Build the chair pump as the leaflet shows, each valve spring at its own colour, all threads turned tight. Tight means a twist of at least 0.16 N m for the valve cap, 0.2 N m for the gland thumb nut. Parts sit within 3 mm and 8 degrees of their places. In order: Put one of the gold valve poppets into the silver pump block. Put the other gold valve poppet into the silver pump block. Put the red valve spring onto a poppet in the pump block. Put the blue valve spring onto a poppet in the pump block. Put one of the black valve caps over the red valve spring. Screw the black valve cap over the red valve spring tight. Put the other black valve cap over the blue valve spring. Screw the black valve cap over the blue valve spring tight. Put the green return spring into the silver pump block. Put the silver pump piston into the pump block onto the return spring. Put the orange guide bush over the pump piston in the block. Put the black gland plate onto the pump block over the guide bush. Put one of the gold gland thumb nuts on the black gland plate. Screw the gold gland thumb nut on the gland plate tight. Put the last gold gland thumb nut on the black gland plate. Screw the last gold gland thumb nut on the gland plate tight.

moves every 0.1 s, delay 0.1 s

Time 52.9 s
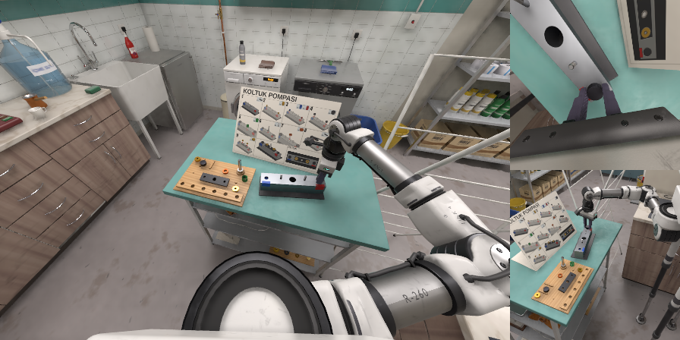C549 R562630350500600500554500584026e589577265

R500502499500564500500e501501500
R500502499500564500500
R500502499499563501500
R500501499499563501500
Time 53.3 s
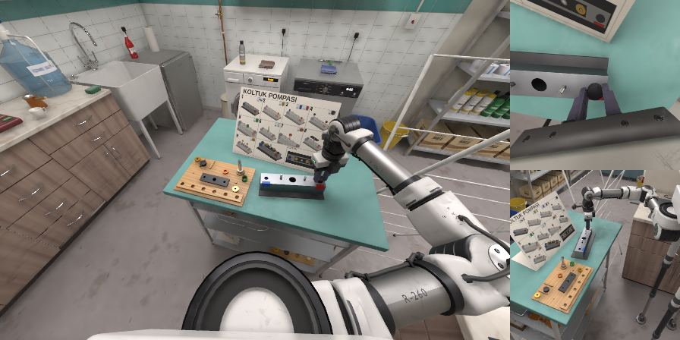C549 R562630350500600500599500512026e589578265

R500501499500563500500e501501500
R500501499500563500500
R500501499500563501500
R499501499500563501500
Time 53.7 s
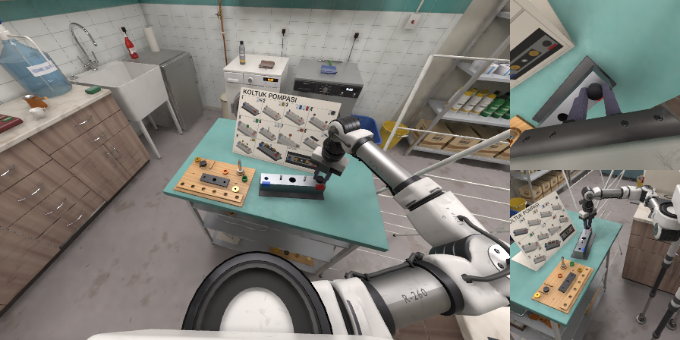C549 R562631350500600500573500431026e589578265

R499501500500563501500
R499501500500563501500e501503500
R499501500500563501500
R499501500500563501500
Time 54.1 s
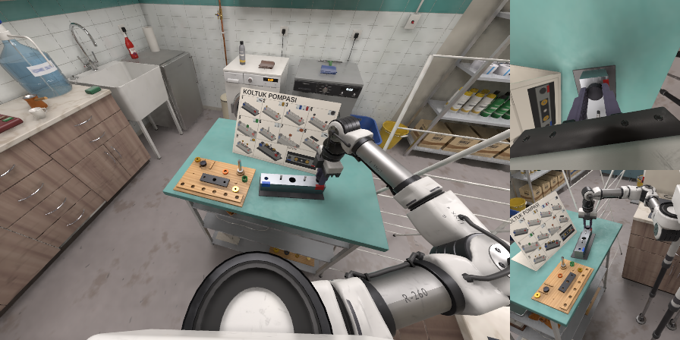C549 R562631350500600500493500400026e589577265

R499501500500562501500
R499501500500558501500
R499501500500538500500
R500501500500516500500
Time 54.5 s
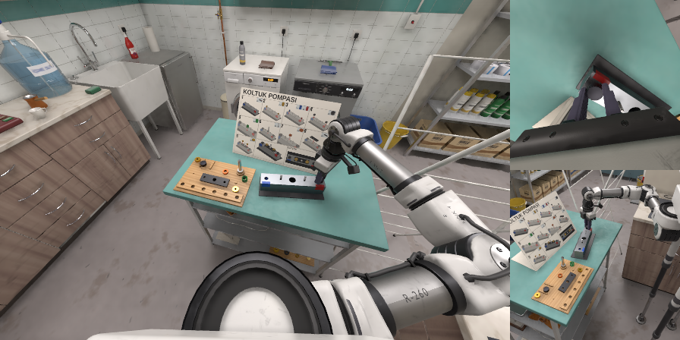C549 R562631350500600500422500437026e589577265

hold
hold
R499501500500500501510
R499501500500500501508
hold
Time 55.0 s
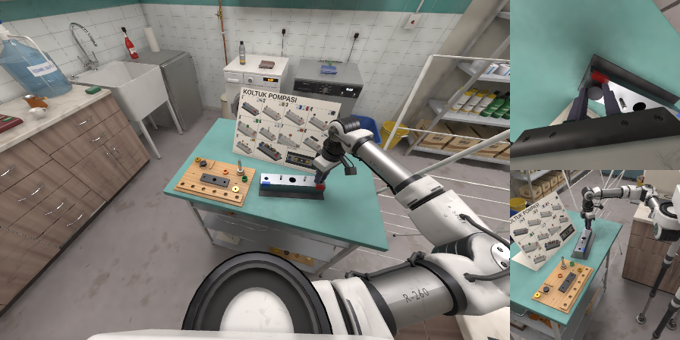C549 R562631350500600500418500443026e589576265

hold
R500500500500495500500
R501500500500475500500
R501500500500452500500
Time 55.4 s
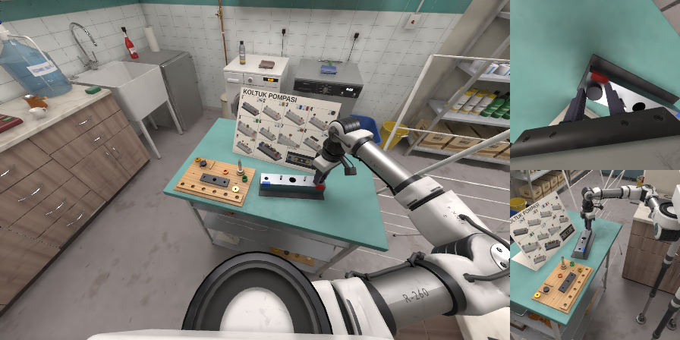C549 R562631350500600500419500441034e589577265

R500500501500439500500e500504501
R500499500501436500500
R500500500501436500500
R500500500500436500500
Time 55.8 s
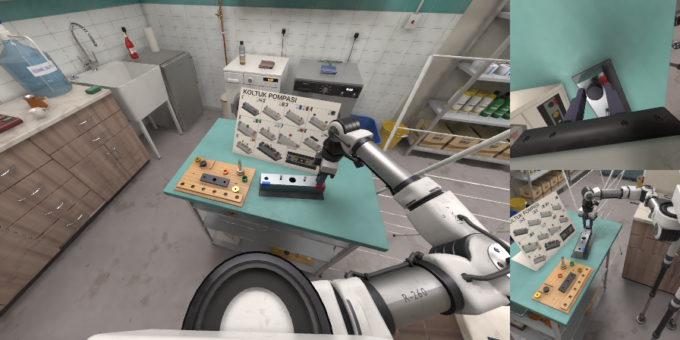C549 R562631350500600500482500402034e589578265

R500500500500436500500
R500500500500436500500e500502501
R500500500501436500500
R500500500501436500500
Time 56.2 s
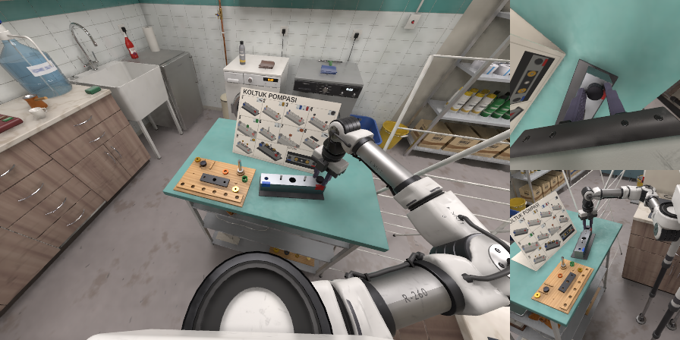C549 R562631350500600500565500424034e589578265

R500500500500436500500
R500500500500436500500
R500500500500436500500e501503500
R500500500501436500500
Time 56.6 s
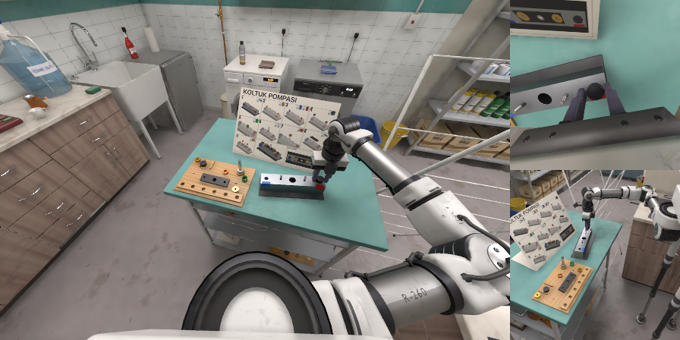C549 R562631350500600500600500504034e589578265

R500500500501435500500
R500500500500436500500
R500500500500436500500
R500500500500436500500
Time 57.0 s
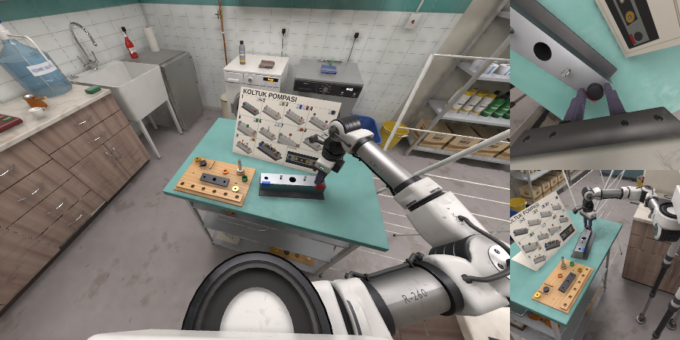C549 R562630350500600500559500581034e589578265

R500500500500436500500
R500500500500436500500
R500500500500436500500
R500500500500436500500
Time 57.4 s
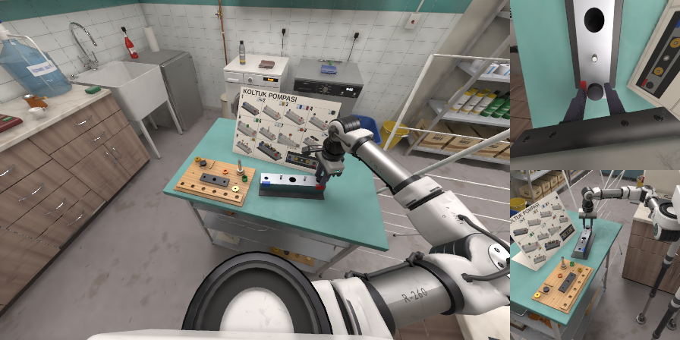C549 R562630350500600500474500597034e589577265

R500501500500436500500
R500500500500440500500
R500500500500461500500
R500500500500484500500
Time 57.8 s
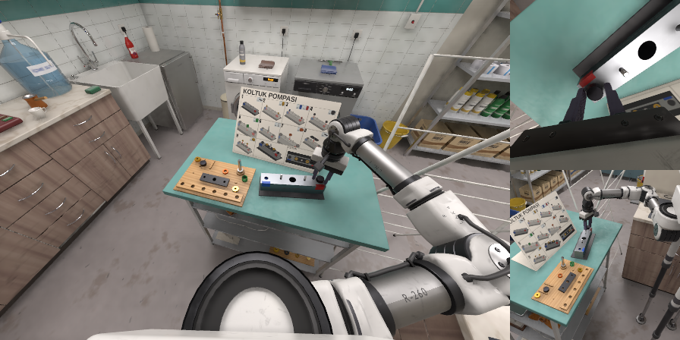C549 R562631350500600500409500542034e589577265

R500500500500497500500
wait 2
R500500500500500500466
Re501508499
hold
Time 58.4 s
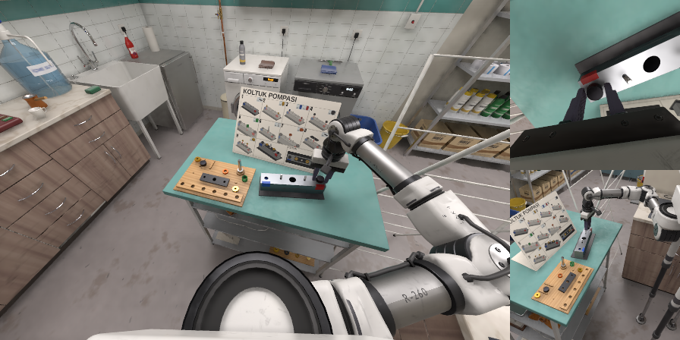C549 R562630350500600500404500528034e589577265

hold
hold
hold
R500500500500514500500
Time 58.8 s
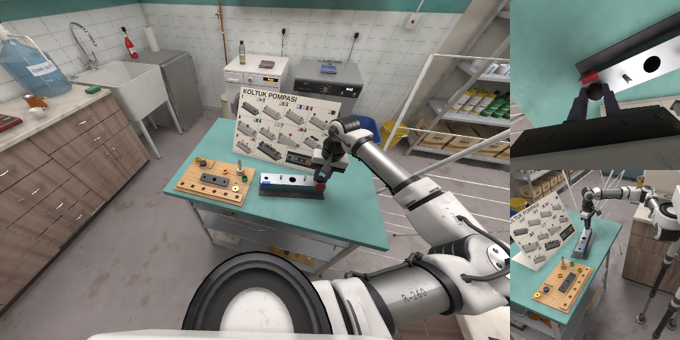C549 R562630350500600500404500528026e589578265

R500500500500537500500e500503499
R500500500500556500500
R500500500500563500500
R500500500500564500500
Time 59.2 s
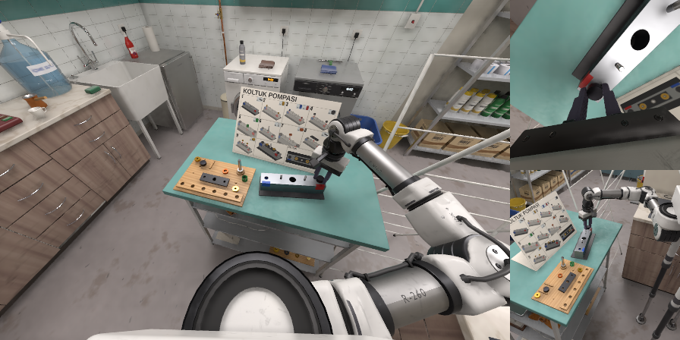C549 R562630350500600500433500574026e589578265

R500500500500564500500
R500500500500564500500
R500500500500564500500
R500500500500564500500
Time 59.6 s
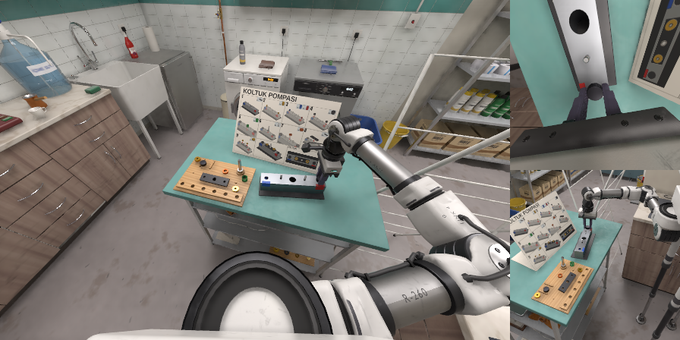C549 R562630350500600500515500599026e589577265

R500500500500564500500e501504499
R500500500500564500500
R500500500500565500500
R500500500500565500500
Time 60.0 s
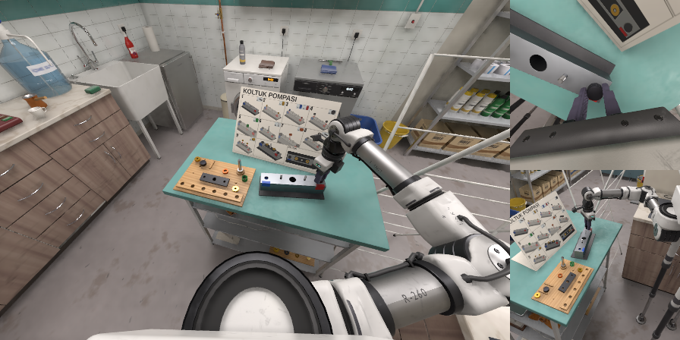C549 R562630350500600500587500550026e589578265

R500500500500564500500e501501499
R500500499500564500500
R500500499500564500500
R500500500500564501500
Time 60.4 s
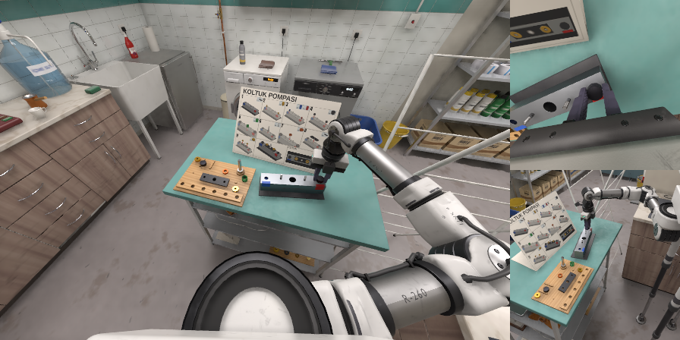C549 R562631350500600500593500463026e589578265

R500500500500564501500
R500500500500564500500e500501501
R499500500500564500500
R499500500500564501500
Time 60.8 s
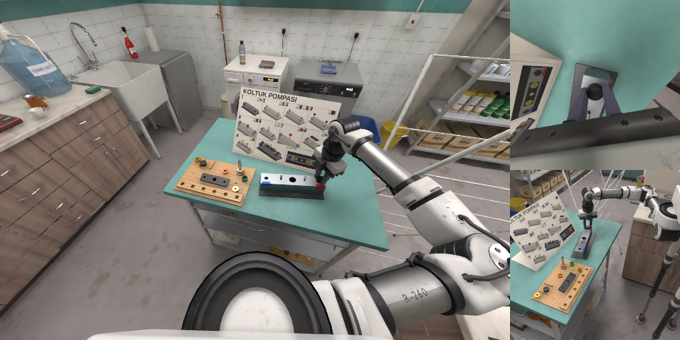C549 R562631350500600500529500404026e589577265

R500500500500564501500
R500500500500564500500
R500500500500565500500e500502501
R499500500500551500500
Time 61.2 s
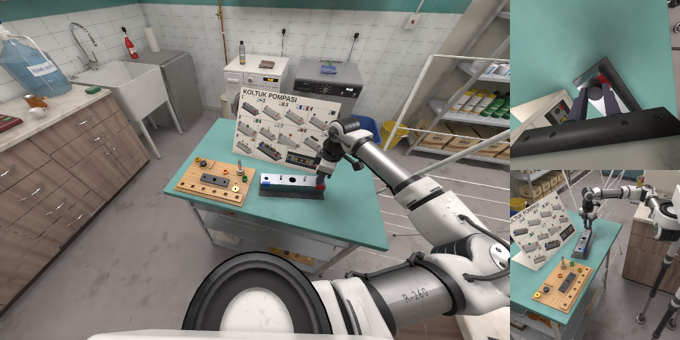C549 R562631350500600500443500418026e589577265

R500500500500527500500
hold
hold
hold
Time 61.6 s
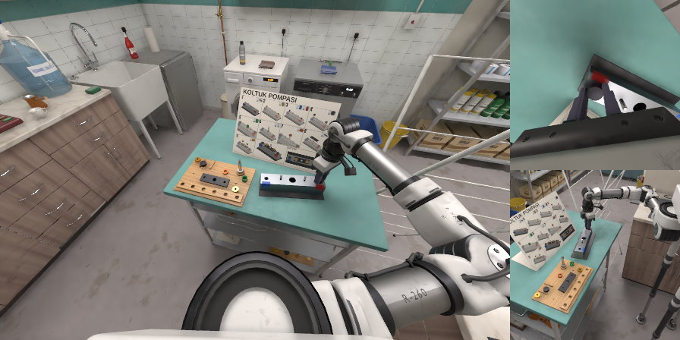C549 R562631350500600500418500442026e589578265

R500500500500500500510
R500500500500500500507
hold
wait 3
R500500500500487500500
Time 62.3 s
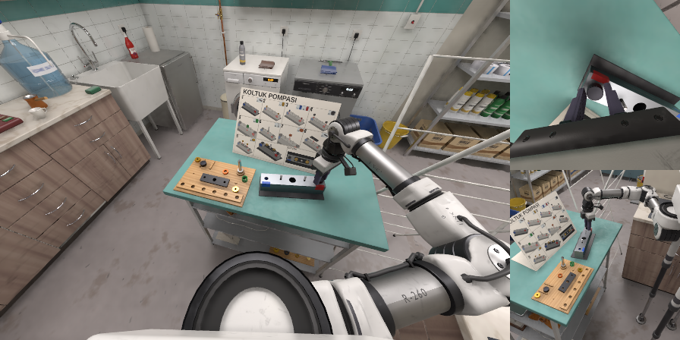C549 R562631350500600500418500442033e589578265

R500500500500463500500
R500500500500444500500
R500500500500437500500
R500500500500436500500
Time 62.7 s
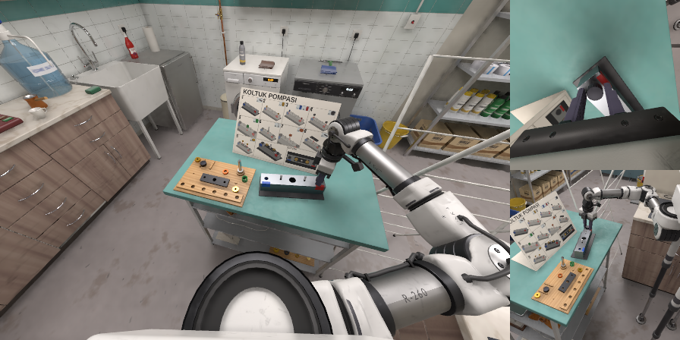C549 R562631350500600500460500408033e589577265

R500500500500436500500
R500500500500436500500e501503500
R500500500500436500500
R500500500500436500500
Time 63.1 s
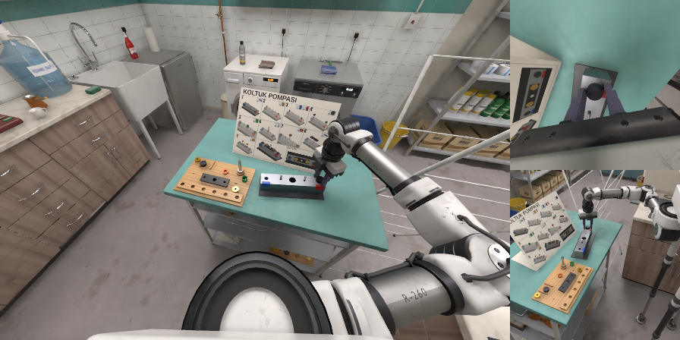C549 R562631350500600500547500412033e589577265

R500500500500436500500
R500500500500436500500e501503500
R500500500500436501500
R500500500500435501500
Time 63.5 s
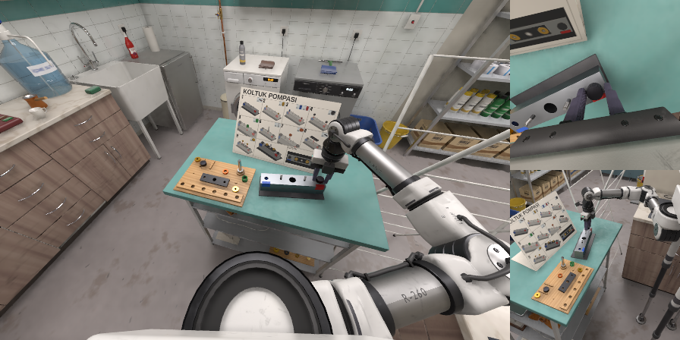C549 R562631350500600500598500481033e589577265

R500500500501436500500
R499500500501436500500
R500500500500436500500
R500500500500436500500
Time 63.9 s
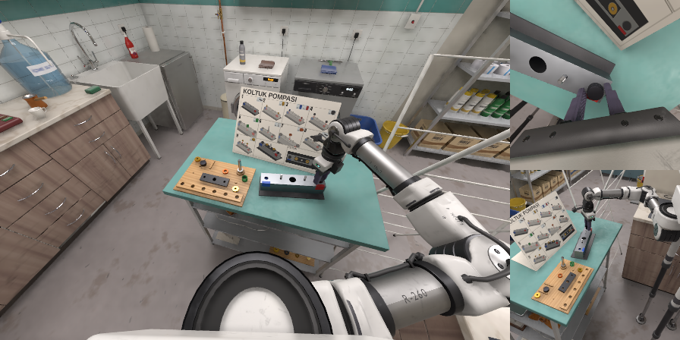C549 R562631350500600500576500565033e589578265

R500500500500436500500
R500500500500436500500
R500500500500436500500
R500500500500436500500
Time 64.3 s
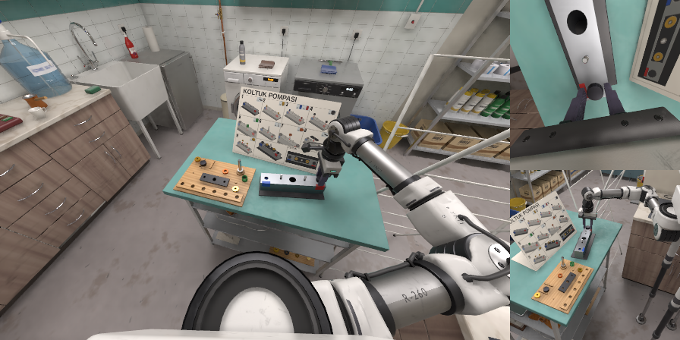C549 R562631350500600500496500600033e589577265

R500500500500436500500
R500500500500436500500
R500500500500436500500
R500500500500449500500
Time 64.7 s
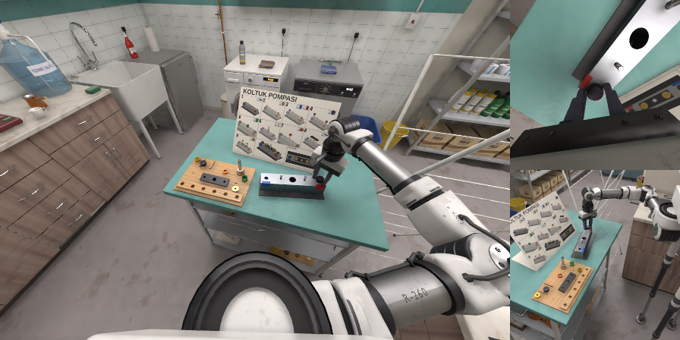C549 R562631350500600500420500559033e589577265

R500500500500473500500
hold
hold
R500500500500500500500
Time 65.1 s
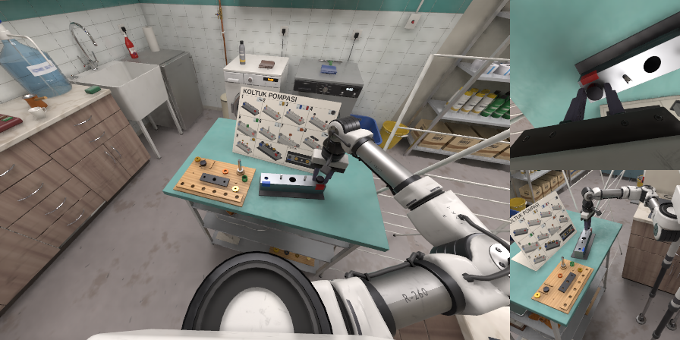C549 R562631350500600500404500528033e589577265

hold
hold
R500500500500500500466
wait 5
R500500500500504500500
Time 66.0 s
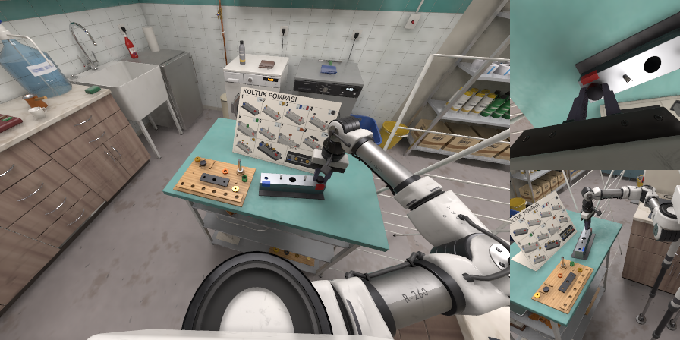C549 R562631350500600500404500528026e589577265

R500500500500525500500
R500500500500548500500
R500500500500561500500
R500500500500564500500
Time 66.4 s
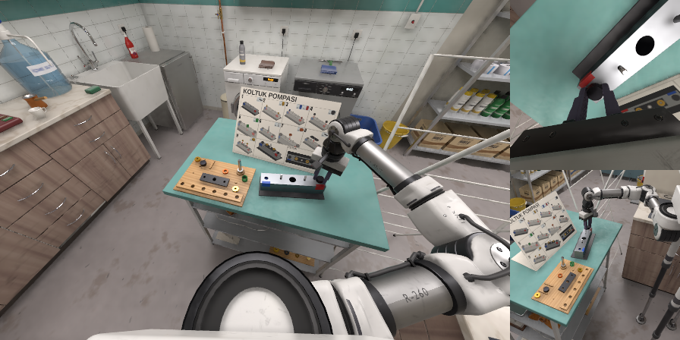C549 R562631350500600500425500566026e589576265

R500500500500564500500
R500500500500564500500
R500500500500564500500
R500500500500565500500
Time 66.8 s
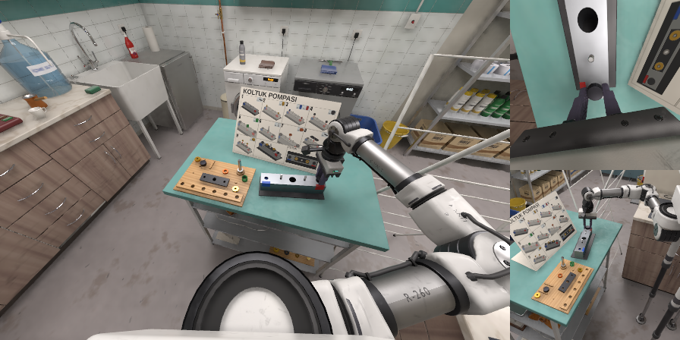C549 R562631350500600500504500600026e589575265

R500500500500564500500
R500500500500564500500
R500500500500564500500
R500500500500564500500
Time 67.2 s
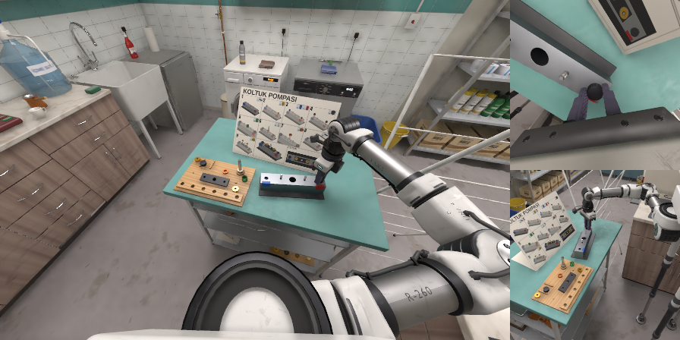C549 R562631350500600500581500559026e589573265

R500500500500564500500e501521501
R500500499500564500500
R500500500500565500500
R500500499500565500500
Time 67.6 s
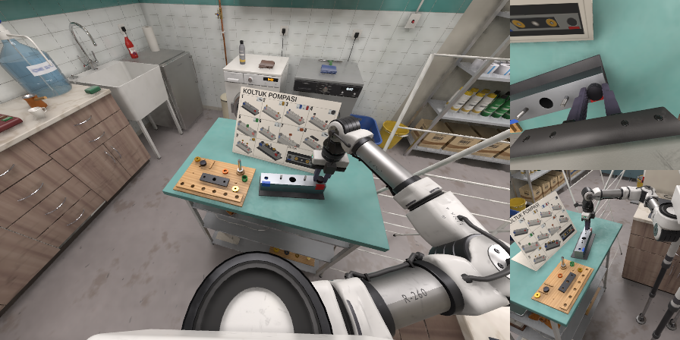C549 R562631350500600500597500474026e589578265

R500500500500564500500e500501501
R500500500500564501500
R499500500500564501500
R499500500500564500500
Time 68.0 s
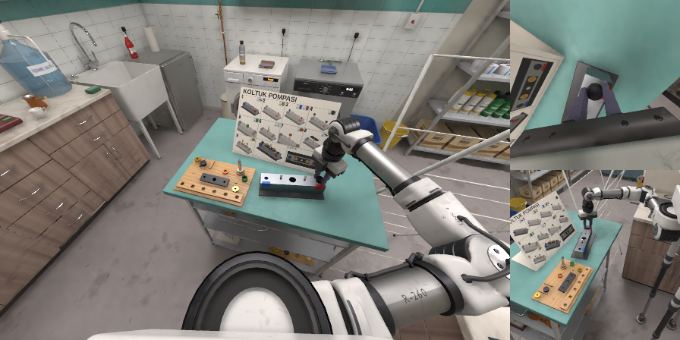C549 R562631350500600500539500408026e589578265

R499500500500564500500e500501501
R500500500500564501500
R500500500500564501500
R500500500500560500500
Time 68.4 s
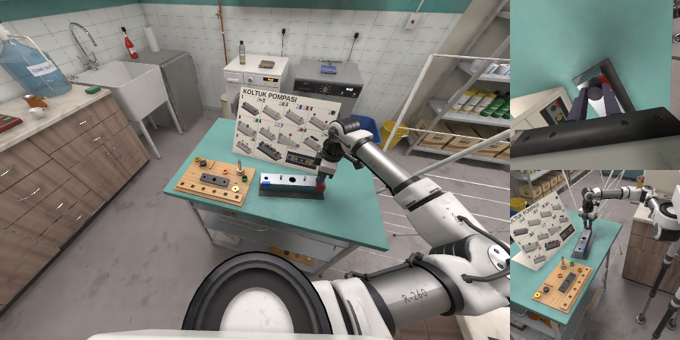C549 R562631350500600500453500412026e589578265

R499500500500540500500
hold
hold
hold
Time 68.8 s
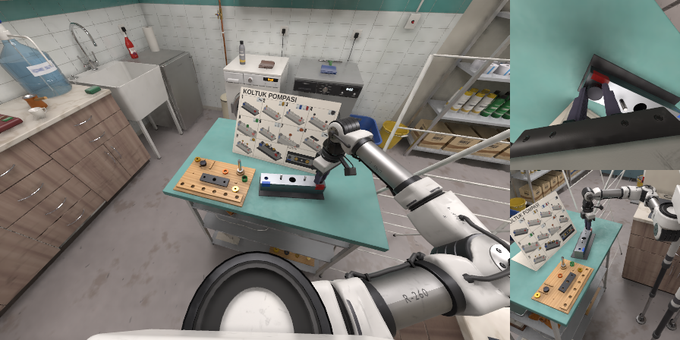C549 R562631350500600500418500442026e589577265

R500500500500500500510
R500500500500500501507
hold
hold
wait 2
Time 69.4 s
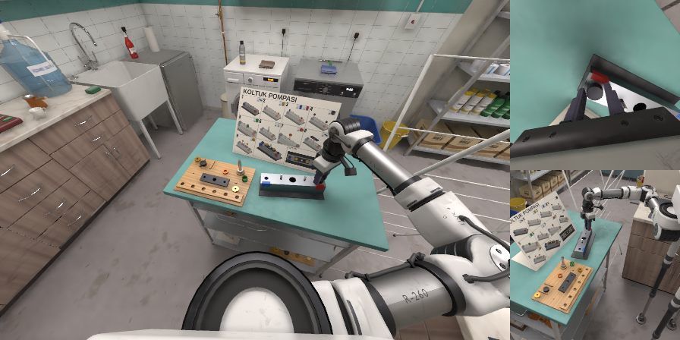C549 R562631350500600500418500442033e589577265

R500500500500487500500
R500500500500463500500
R500500500500444499500e500502502
R500500500500437499500
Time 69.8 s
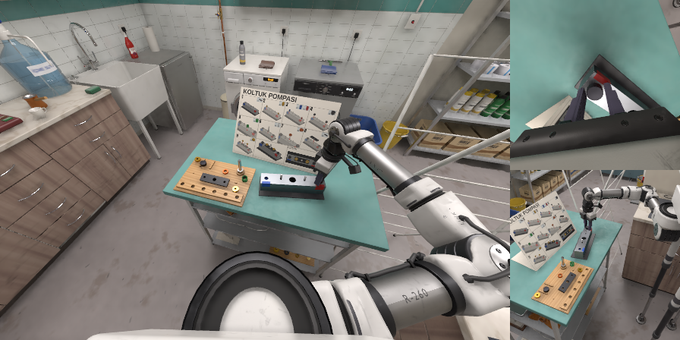C549 R562631350499600500441500419033e589577265

R500500500500436500500
R500500500500436500500
R500500500500436500500
R500500500500435500500e501503500
